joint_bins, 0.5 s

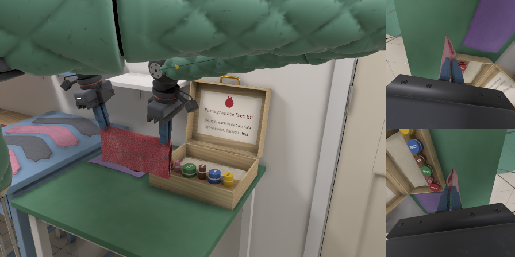R joints 94 54 -112 134 -109 66 -8, 567 -163 990, 14 14 -98, -99 -1 -15, 6. L joints 75 43 -91 131 -114 81 -1, 569 56 989, 14 -14 -98, 99 1 15, 6. Torso joints 774. Base. Camera -117 -612 1337, 82 44 -37, 47 -88 1

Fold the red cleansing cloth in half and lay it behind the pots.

134 158 127 123 131 123 92 17 131 97 132 109 125 135 139 16 127 128 128 128
